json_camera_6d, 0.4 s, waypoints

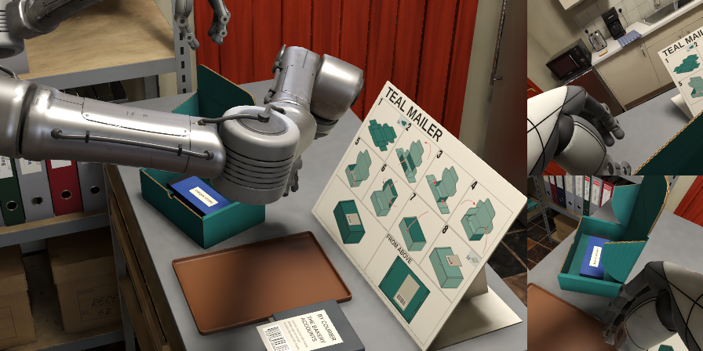R 35 20 1521, -14 96 23, -36 -26 90, 1, tips 17 42 133, 25 59 135, 7 61 135, -11 63 131. L -110 -259 1622, 13 85 51, -89 33 -32, 29, tips 15 -28 134, 25 -73 136, 6 -73 136, -12 -74 131. Base. Camera 1864, 0 -83 -55
{"right": {"position": [0.035, 0.020, 1.521], "rotation": [-0.923, -0.042, -0.384, -0.360, -0.263, 0.895], "gripper": 0.001, "thumb": [0.017, 0.042, 0.133], "index": [0.025, 0.059, 0.135], "middle": [0.007, 0.061, 0.135], "ring": [-0.011, 0.063, 0.131]}, "left": {"position": [-0.110, -0.259, 1.622], "rotation": [0.440, 0.407, -0.801, -0.888, 0.328, -0.321], "gripper": 0.029, "thumb": [0.015, -0.028, 0.134], "index": [0.025, -0.073, 0.136], "middle": [0.006, -0.073, 0.136], "ring": [-0.012, -0.074, 0.131]}, "base": [0.000, 0.000, 0.000]}

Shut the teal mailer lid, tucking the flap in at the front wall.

{"right": {"position": [0.059, 0.001, 1.607], "rotation": [-0.851, 0.031, -0.524, -0.389, -0.709, 0.589], "gripper": 0.006, "thumb": [0.017, 0.039, 0.135], "index": [0.025, 0.062, 0.135], "middle": [0.007, 0.062, 0.135], "ring": [-0.011, 0.063, 0.131]}, "left": {"position": [-0.067, -0.214, 1.572], "rotation": [0.577, 0.429, -0.695, -0.816, 0.341, -0.467], "gripper": 0.029, "thumb": [0.015, -0.028, 0.134], "index": [0.025, -0.073, 0.135], "middle": [0.006, -0.073, 0.136], "ring": [-0.012, -0.074, 0.131]}, "base": [0.000, 0.000, 0.000]}
